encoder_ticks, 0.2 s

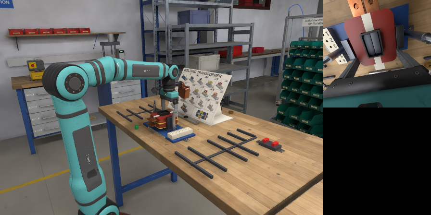R joints 1 -9 109 0 80 16, 560 -8 85, 0 0 -100, 30 96 0, 104. Base. Camera -354 -732 495, 72 62 -31, 64 -77 -3
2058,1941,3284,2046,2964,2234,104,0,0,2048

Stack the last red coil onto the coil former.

2058,1942,3284,2046,2964,2233,110,0,0,2048
